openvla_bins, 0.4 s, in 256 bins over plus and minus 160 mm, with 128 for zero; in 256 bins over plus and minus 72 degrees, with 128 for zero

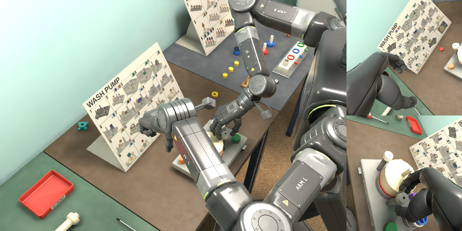R 185 66 1292, 0 69 73, -98 13 -13, 32, tips 15 23 124, 24 70 126, 6 71 125, -10 41 60, -22 40 54. L -33 64 1022, -1 69 72, 50 63 -59, 62, tips 15 -8 124, 24 -85 125, 7 -85 125, -10 -41 66, -22 -39 60. Base. Camera 1927, 1 -69 -72

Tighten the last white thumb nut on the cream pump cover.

128 128 128 128 73 70 88 128 128 128 128 128 128 128 128 128 128 127 131 128 128 130 128 128 128 128 128 128 166 128 128 128 128 128 128 128 128 128 128 128 128 128 128 128 128 128 128
